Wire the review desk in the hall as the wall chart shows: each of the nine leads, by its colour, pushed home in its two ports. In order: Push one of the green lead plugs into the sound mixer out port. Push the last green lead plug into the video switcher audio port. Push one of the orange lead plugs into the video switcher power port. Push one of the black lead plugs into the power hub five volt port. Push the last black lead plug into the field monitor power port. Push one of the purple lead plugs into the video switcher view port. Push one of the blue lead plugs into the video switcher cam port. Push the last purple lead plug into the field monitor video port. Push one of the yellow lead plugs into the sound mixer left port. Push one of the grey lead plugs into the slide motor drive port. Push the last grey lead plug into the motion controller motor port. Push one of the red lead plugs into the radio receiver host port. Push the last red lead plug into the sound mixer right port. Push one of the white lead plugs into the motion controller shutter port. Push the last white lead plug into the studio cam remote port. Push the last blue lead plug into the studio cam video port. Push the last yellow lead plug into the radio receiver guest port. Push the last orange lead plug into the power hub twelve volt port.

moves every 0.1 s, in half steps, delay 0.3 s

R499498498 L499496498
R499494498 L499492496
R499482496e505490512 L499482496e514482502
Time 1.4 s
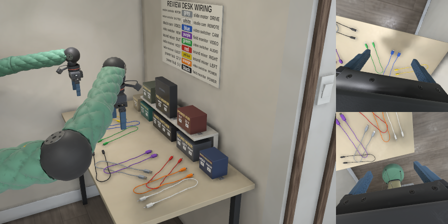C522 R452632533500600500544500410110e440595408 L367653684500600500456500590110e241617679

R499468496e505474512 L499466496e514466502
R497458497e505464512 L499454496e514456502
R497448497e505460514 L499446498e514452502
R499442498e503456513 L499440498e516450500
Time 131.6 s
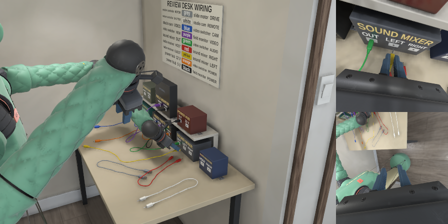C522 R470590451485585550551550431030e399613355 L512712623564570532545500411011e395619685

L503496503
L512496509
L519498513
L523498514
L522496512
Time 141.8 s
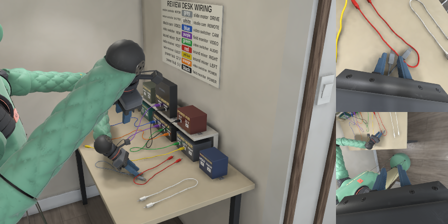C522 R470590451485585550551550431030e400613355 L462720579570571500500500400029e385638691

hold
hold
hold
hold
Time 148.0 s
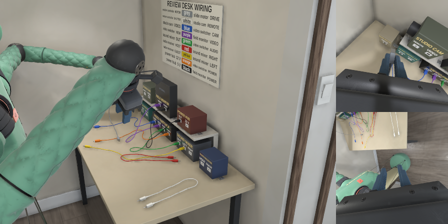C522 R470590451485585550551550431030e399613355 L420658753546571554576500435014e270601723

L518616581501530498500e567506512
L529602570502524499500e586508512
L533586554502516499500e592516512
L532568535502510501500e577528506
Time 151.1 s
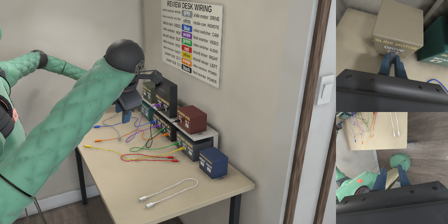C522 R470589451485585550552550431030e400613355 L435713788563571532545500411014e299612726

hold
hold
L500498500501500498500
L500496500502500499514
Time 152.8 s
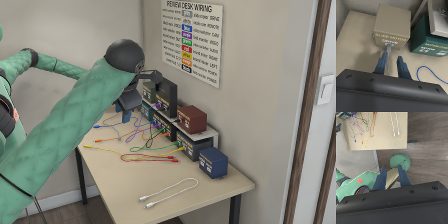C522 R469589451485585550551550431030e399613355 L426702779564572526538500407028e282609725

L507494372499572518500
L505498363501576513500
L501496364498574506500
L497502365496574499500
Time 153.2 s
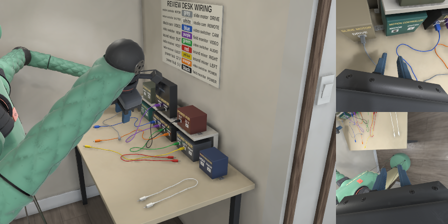C522 R470589451485585550551550431030e399612355 L422694755558581500498501400028e276607724

L493508362494576492500e540510506
L492520366489574489500e544510506
L494532368483572487500
L494538384480562490500
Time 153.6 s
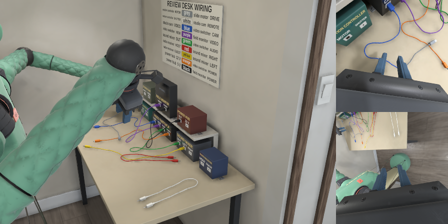C522 R470589451485585550551550431030e399613355 L423695726545584471445500416028e280608725

L493536401482554491500
L492528430485538494500
L493516455488524497500
L496506476494512498500
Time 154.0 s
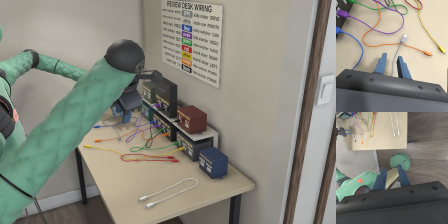C522 R470590451484585550551550431030e399613355 L422701698529577443411500455028e289612726

L498500493
hold
hold
hold
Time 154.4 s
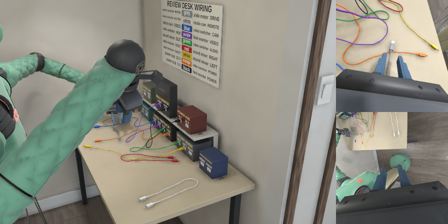C522 R470590451484585550551550431030e399613355 L421706687518571432403500474028e295616726

hold
L498498501
hold
L498498501
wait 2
L502506486500502500500
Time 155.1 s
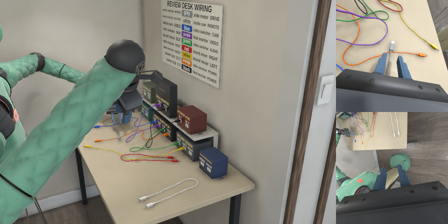C522 R470590451485585550551550431030e399613355 L421706687518571432403500474028e295616726

L506518469500504500500
L512532447500504500500e542512499
L517540434500504500500e552516497
L515542442500504500500e551516497
L506538462499504498500e540520496
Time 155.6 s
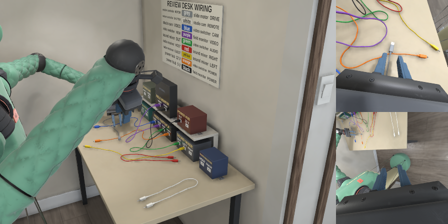C522 R470589451485585550551550431030e399613355 L422708684517571432403500475028e298617726

L501526480499502498500
L499514496
L498504501
hold
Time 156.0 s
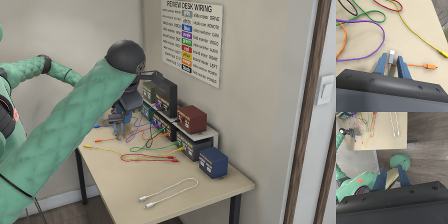C522 R470590451484585550551550431030e399613355 L426718672515571431402500479028e306620725

L498498499500500500472
hold
hold
hold
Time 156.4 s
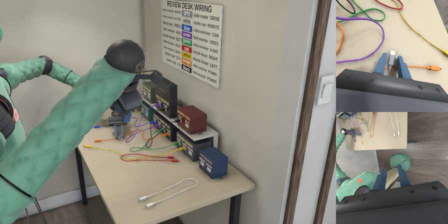C522 R470590451485585550551550431030e399613355 L426720672515570431402500479028e307621725

hold
hold
L494486498500500500508
L489476493
L480478482
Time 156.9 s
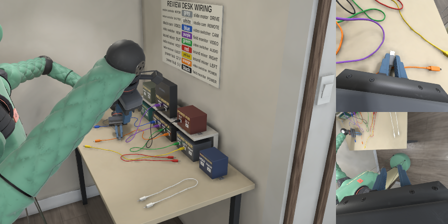C522 R470590451484585550551550431030e399613355 L426720671515570431402500479014e307621725

L469490475
L475508479
L485522488
L493524496
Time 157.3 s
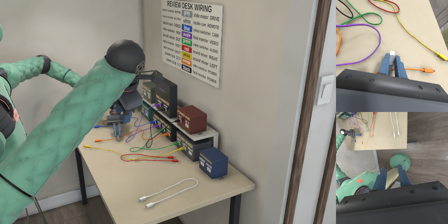C522 R470590451484585550551550431030e399613355 L423716669515571431402500479014e304620725

L496518501
L498510501500500500508
hold
hold
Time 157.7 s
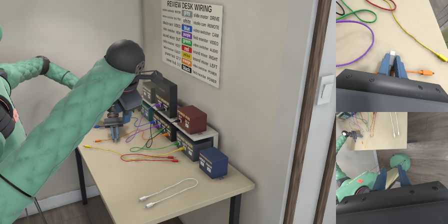C522 R470590451484585550551550431030e399613355 L420720666515570430402500479015e303621725

hold
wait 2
L498486501502498501490
L499468504502496501500e499480502
L504440516504488499500
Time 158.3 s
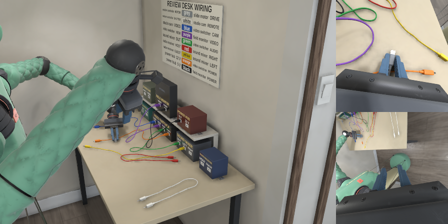C522 R470590451484585550551550431030e399613355 L420721666515570430402500479014e303622725

L507416529508476502500
L510396542513464506500
L513386553515456506500
Re510498503 L513382559514450508500e453448498
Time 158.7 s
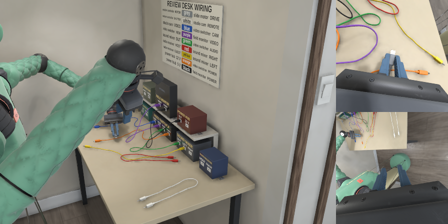C522 R470590451484585550551550431030e399613355 L421712669520572434404500472014e300618726

L514386564514448510500e464450497
L516392571513446512500e472458497
L517404577511446511500e480464497
L518430590508446508500
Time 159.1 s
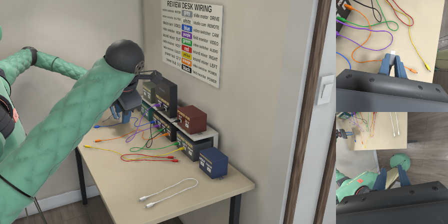C522 R469590451485585550551550431030e399613355 L424688680535580452420500441014e287607726

L522454605505446505500
L523482616501446502500
L523510622499444498500
L519540617499444489500
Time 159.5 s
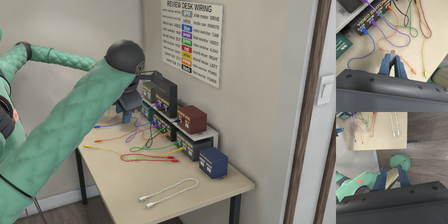C522 R470590451484585550551550431030e399613355 L429670699544586474450500413014e280600725

L513564607500444485500e508512502
L507580597501444482500e516514502
L507590589504446478500e522520504
L512594586506450479500
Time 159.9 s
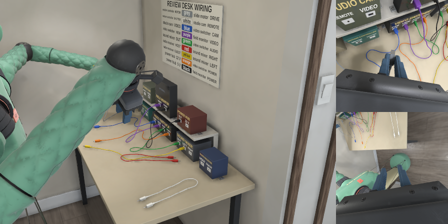C522 R470590451484585550551550431030e399613355 L434674725554584494490499400014e280601725

L520586580505456481500
L527584569506464485500
L531576554505474491500
L528564534503486495500e562532502
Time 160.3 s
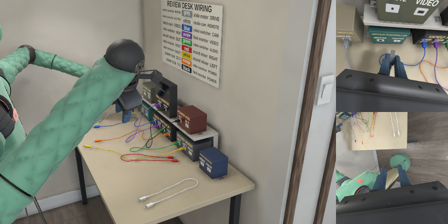C522 R470589451485585550551550431030e399613355 L437693745563575519529500404014e283605725

L520554518503494497500e556524500
L512536507
L505520503
L500512500
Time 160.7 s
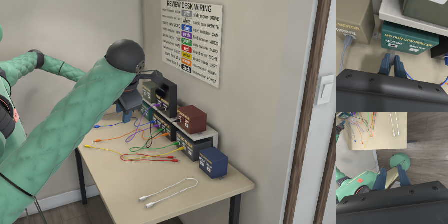C522 R470590451484585550551550431030e399613355 L443709756564570532544500410014e294612726

hold
hold
hold
L503498503500498500500
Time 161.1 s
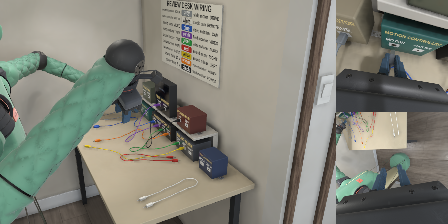C522 R470589451485585550551550431030e399613355 L445713756564570532545500411014e299615726

L514498508
L524498511
L528498512
L523498514
L518498511
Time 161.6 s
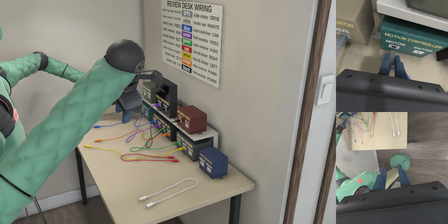C522 R470589451485585550551550431030e399613355 L447713757564570533545500411014e301615726

L512498507
hold
L505498505
L507498506
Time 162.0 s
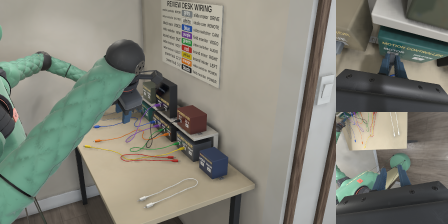C522 R470590451485585550552550431030e399613355 L451713759563570532545500411014e305615726

L509498506
L511498507501500498500
hold
hold
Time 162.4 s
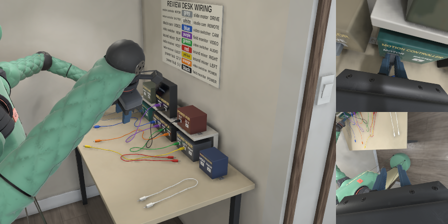C522 R470590451485585550552550431030e399613355 L452713759563571532545500411014e306615726

L499498502501500498500
L499498502501500498514
hold
hold
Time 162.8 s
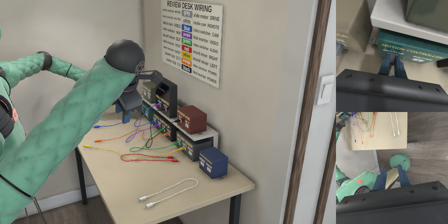C522 R470590451485585550552550431030e399613355 L452713759563571532545500411014e307615726

L500500500501500498500
L499500502500500500500
L496498499
hold
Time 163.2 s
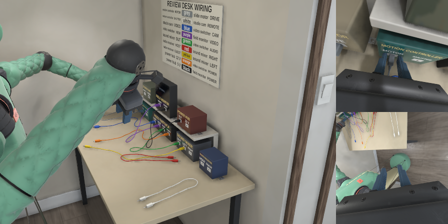C522 R470590451485585550551550430030e399613355 L452713759563571532545500411028e306615726

hold
hold
L487488494500500500497
L474476487500500500497
L462458473
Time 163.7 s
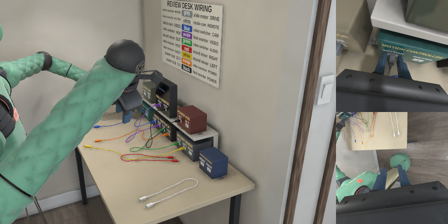C522 R470590451485585550551550431030e399613355 L452713760563571532545500411028e306615726

L452444454500502500500
Re510492503 L450434431500504500500e440478499
L456430410500506500500e445480498
L469434392500510500500e459486497
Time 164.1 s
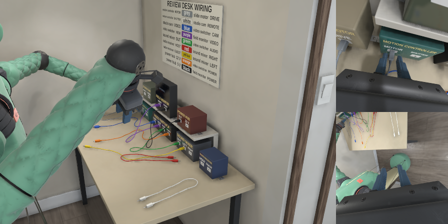C522 R470590451484585550551550431030e399613355 L447708756563571532545500411025e299613726

L479442385498510499500e469488498
L483444377498512501500e482490499
L484448374499512502500e492492500
L490454375500512500500e506492500
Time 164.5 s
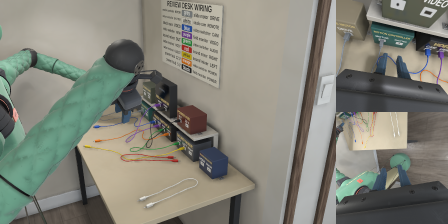C522 R469589451485585550551550431030e399613354 L438694738565570530541501409025e284609725

L501458372498512499500e526490503
L518470370498514499500e552494506
L532484374500514500500e577498506
L544492373500514500500e598496505
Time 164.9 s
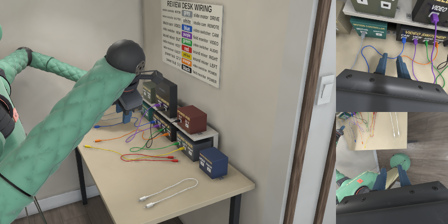C522 R470590451484585550551550431030e399613355 L435683711567571524534501406025e280607725

L552498375500514500500e611494503
L553502378498514499500e621500495
Re508500502 L555508378498514499500e624506494
L552518381500514500500e623516487
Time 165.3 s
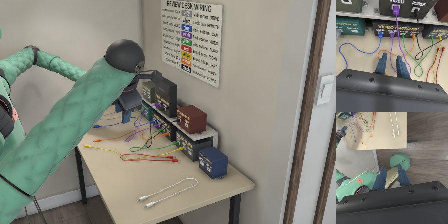C522 R470590451484585550551550431030e399612355 L442678682569571517524501403025e294606726

L551530385500514500500e624520479
Re508498502 L553542388500514500500e626528471
L551552394500514500500e618538467
L555556401498512499500e616540461
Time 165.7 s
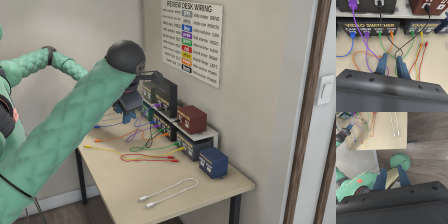C522 R470590451484585550551550431030e399613355 L454681656570571510514500401025e320607724

L565560405499512498500e619546451
L578558415501512498500e616542446
L584554427500512500500e609542440
L580546439501510498500e591536446
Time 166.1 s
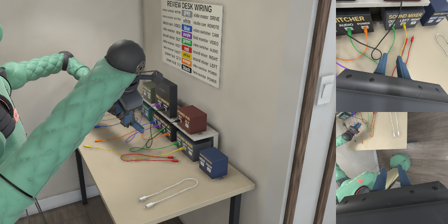C522 R470590451484585550551550431030e399613355 L467693632570571503504500400025e346614717

L571538451499508498500e578528448
L552526466499506498500
L529514483500504500500
L512504495
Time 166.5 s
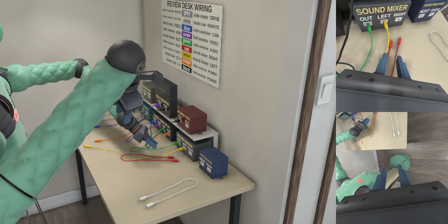C522 R470590451484585550551550431030e399613355 L485705615570571497495500400025e368623706

hold
L498496501
hold
hold
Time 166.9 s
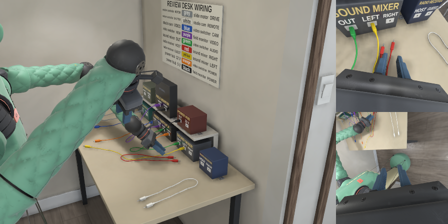C522 R470590451485585550551550431030e399613355 L494710609570571494492500400025e376626700

hold
L516506500501502498500
L540518498
L559532495500502500500e548514461
L564538494500504500500e551516456
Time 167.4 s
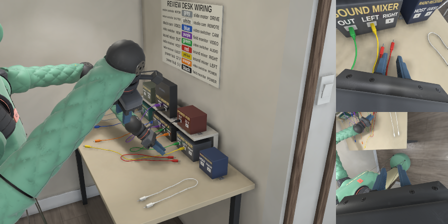C522 R470590451484585550551550431030e399613355 L494710609570571494492500400025e376626700

L545532495e538518465
L516520500498500499486
L502512501
L498510501
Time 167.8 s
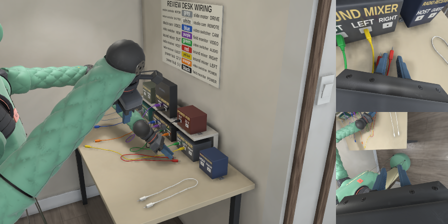C522 R470590451484585550551550431030e399613355 L506717608570571493489500401025e384629694

hold
hold
hold
L498500499500500500494
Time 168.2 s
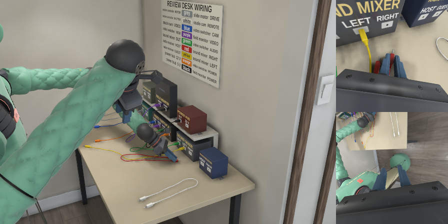C522 R470589451485585550552550431030e399613355 L509721608571570492489500401012e385632692

L498500499500500500494
L498500501500500500494
hold
hold
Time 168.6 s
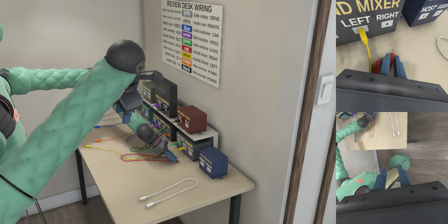C522 R470590451484585550551550431030e399613355 L509721608571570492489500401011e385632692

hold
L496486499
L493468496e509480496
L484442490e508464500
L474422481500498500500e505458503
L468402473500494500500e505452503
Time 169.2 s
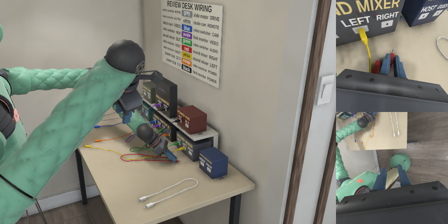C522 R470590451484585550551550431030e399613355 L509720608571570492489500401011e385632692

L467386468500492500500e508444500
L471382468499492502500e514438493
Re504494501 L475380469499492502500e517434492
Re506492502 L478378467500492500500e518432488
